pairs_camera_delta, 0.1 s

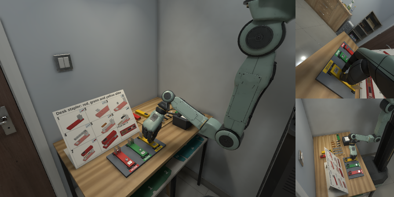R 20 234 846, -11 86 50, -70 29 -65, 0, tips 19 42 149, 22 69 150, 8 53 82, -13 50 73. Base. Camera 1383, -2 -91 -41

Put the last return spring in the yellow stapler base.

position x=+1 y=+1 z=+0 grip=+1 thumb thumb_x=+1 thumb_y=+6 thumb_z=-1 index index_x=+1 index_y=-5 index_z=-2 middle middle_x=+0 middle_y=+0 middle_z=+0 ring ring_x=+0 ring_y=+0 ring_z=-1 | base forward=+0 left=+0 turn_left=+0.0
